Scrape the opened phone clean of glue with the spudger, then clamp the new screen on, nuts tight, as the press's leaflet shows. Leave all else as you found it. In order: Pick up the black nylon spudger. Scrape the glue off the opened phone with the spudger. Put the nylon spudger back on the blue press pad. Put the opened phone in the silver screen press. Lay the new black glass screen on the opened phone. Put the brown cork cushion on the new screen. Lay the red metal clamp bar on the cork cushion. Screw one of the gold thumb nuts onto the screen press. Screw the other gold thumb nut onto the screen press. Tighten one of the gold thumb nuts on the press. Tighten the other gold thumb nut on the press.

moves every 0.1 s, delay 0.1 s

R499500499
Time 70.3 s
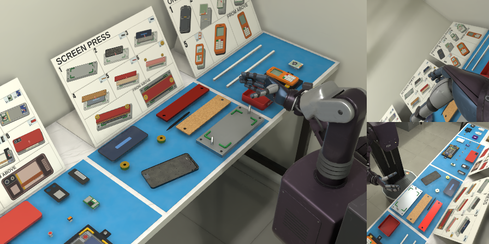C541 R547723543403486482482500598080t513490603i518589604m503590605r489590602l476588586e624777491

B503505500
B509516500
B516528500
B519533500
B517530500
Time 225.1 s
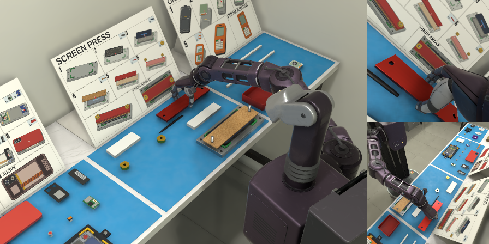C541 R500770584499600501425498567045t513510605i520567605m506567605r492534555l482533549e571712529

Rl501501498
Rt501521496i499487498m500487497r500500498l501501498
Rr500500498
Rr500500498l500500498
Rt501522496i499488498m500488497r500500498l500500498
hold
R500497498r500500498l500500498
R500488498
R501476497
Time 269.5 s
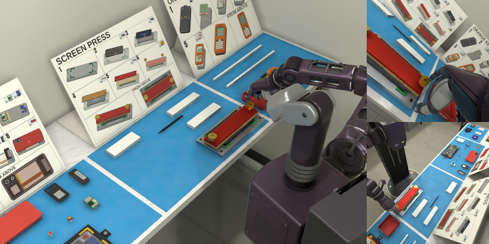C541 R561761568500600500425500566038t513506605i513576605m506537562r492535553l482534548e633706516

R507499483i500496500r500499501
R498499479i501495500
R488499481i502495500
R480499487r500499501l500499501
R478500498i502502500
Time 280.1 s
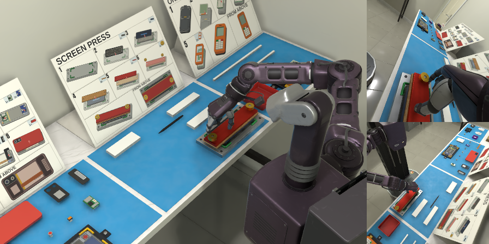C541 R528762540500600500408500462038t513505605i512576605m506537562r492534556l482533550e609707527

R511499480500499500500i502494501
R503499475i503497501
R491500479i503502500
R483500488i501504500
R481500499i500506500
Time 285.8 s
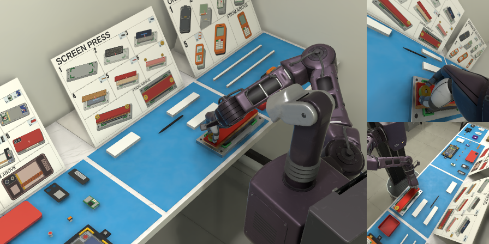C541 R521763533500600500471500596012t512522604i512555606m506538552r492536547l482535543e590695529

hold
Rt502508498i501490497
Rt499500500i500499500
Rt500498500i500502500
Rt500496500i500504500
R500499499t501490500i500510499m500499502r500500501l500500501
Ri500511499m500500505r500499505l500498504
Rt501494500i500507499m500500506r500499504l500499503
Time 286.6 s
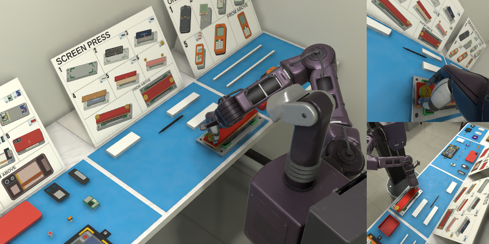C541 R521763532500600500471500596019t511517604i512561606m506538553r492536547l482535543e589695529

Ri501501500m500500505l501498504
R499500499500492500500m499499504r500498503l500500502e506495499
R499500499500476500500m499499504
R500499499500464500500l500500501e530498497
R501499499500459500500t500501500r500500502l500500501
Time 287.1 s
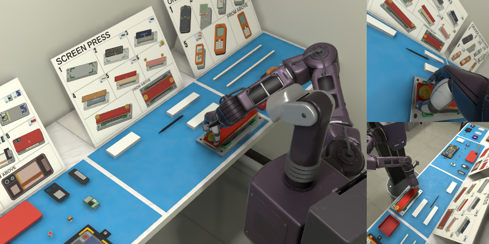C541 R521763532500600500458500591028t512511604i513567605m505537561r492533553l482534548e592694528

R500499499500458500500i499500500l500500501e533508497
R500499499500457500500l500500501
R500500499500458500500r500501501l501499502e521507497
R500500499500458501500l501499501e515509498
R499499499500459501500e509512500
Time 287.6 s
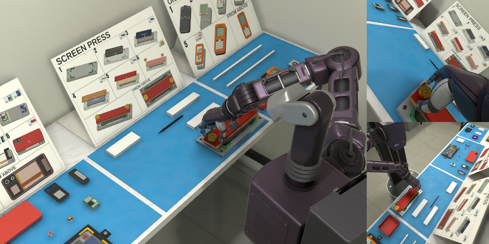C541 R522763532501600500409501541027t512512604i512567605m505536562r492533555l482533549e606696527

R499499500500459501500e505518502
R499499499500462501500
R499500499500466501500
R499499498500474500500
R499499498500483500500
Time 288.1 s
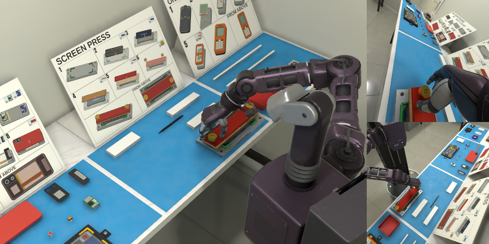C541 R521763533500600500403500477027t512512604i512567605m505536562r492534555l482533550e607704528

R500499498500491500500
R500500499
hold
hold
R500500499
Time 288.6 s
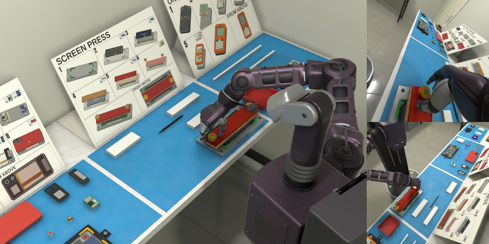C541 R521763532500600500408500462027t512512604i512567605m505536562r492534555l482533550e605706529

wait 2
Rt500511500i500489500
Rt500512500i500488500
Rt500511500i500489500
Rt501503499i501495499
Rt501511497i502489497m500500498r500500498l500500498
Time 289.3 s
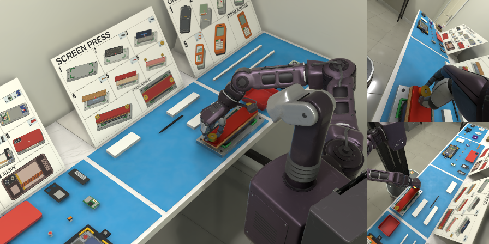C541 R521763532500600500408500462013t512521604i513556605m505536562r492534555l482533550e605706529

Rt502520493i503481492m501500497
Rt502523492i503479491r500500497
Rt503524492i504478492m500500497l501500498
Rr500500498
Rm500500497r500500498l501500498
Ri500478491r500500498l500500498
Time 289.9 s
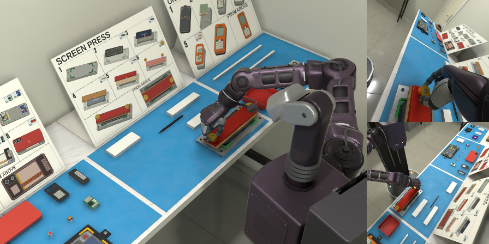C541 R521763533500600500408500462010t511522604i518554605m505536558r492533552l483533547e605706529

hold
R500499497500506499500t507524491m500500497r500500498l500500498
R501499497500514499500t511524491i492480490r500501498l500501498
R501499497500519499500t514523491i491480489
R500499497500520500500t516523492m500501499
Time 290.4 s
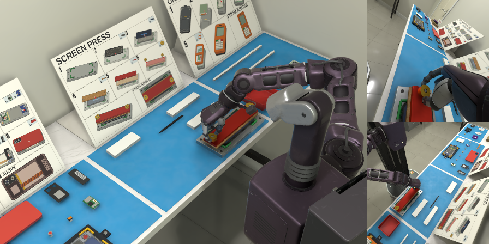C541 R521763533501600500404501473007t506524603i521553605m506536554r492534549l482534544e606705528

R499499499500520500500t516524491i498478490m500501499r499501499l500501499
R500499499500520500500t512524491i500479492m500501499e504486497
R500499498501521500500t510524491i501480492
R500499497501520500500t507522492i502482493r500501499
R500499497500516500500t505520493i503483494
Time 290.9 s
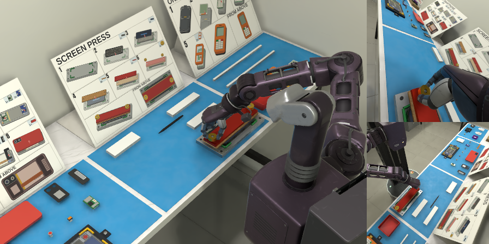C541 R521763533501600500400501507011t516522604i513555605m506538553r491535548l482535543e607699527

R500499498500511500500r500501499
R499499498500508500500t505520493
R499499497500507500500t505521493i503481493
R499499497500507500500t505522492i503480492
R499499498500507500500
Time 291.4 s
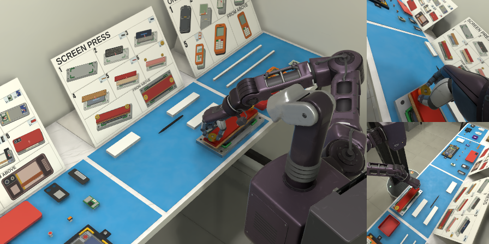C541 R522763533501600500403501524011t515523604i513555605m506538553r491536547l482535543e608698527

R499499498500507500500
R500499498500507500500t506523491
R499499498500507500500i504479492
R499499498500507500500
R499499498500507500500t505524491
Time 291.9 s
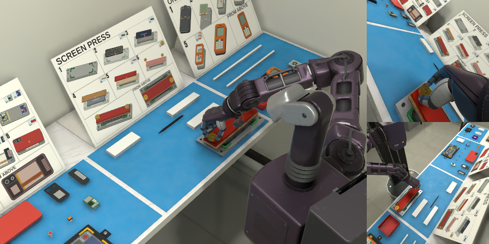C541 R522763533500600499406501535011t515523604i514555605m506538553r491536547l482535543e607699527

R499499497500507500500
R499499497500512500500i502477491
R499499498501516500500
R498499497500519500500e491499502
R498499496500520500500t507523491i496476489
